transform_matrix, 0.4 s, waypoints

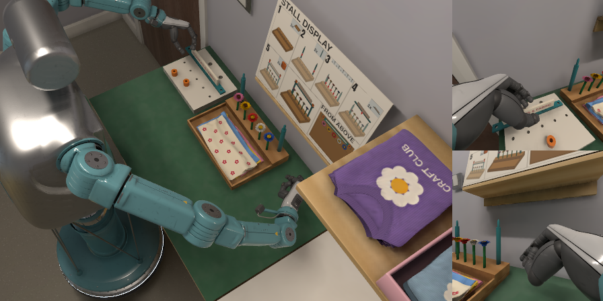R 598 -381 111, 32 77 -56, 88 -2 48, 0, tips 21 44 80, 18 47 124, 6 44 75. L 575 230 168, 0 -57 -82, -100 0 0, 26, tips 15 -26 124, 21 -68 126, 4 -67 125. Base. Camera 61 -820 1399, 28 42 -86, 85 -53 2
right matrix: -0.353 0.879 0.320 0.598 0.641 -0.022 0.768 -0.381 0.682 0.476 -0.556 0.111; gripper: 0.000; thumb: 0.021 0.044 0.080; index: 0.018 0.047 0.124; middle: 0.006 0.044 0.075
left matrix: 0.002 -1.000 -0.003 0.575 -0.818 0.000 -0.575 0.230 0.575 0.003 -0.818 0.168; gripper: 0.026; thumb: 0.015 -0.026 0.124; index: 0.021 -0.068 0.126; middle: 0.004 -0.067 0.125
base: 0.000 0.000 0.000

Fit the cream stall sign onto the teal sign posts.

right index: 0.018 0.047 0.125
left matrix: -0.002 -1.000 -0.001 0.634 -0.821 0.003 -0.571 0.231 0.571 0.000 -0.821 0.097; thumb: 0.015 -0.025 0.124
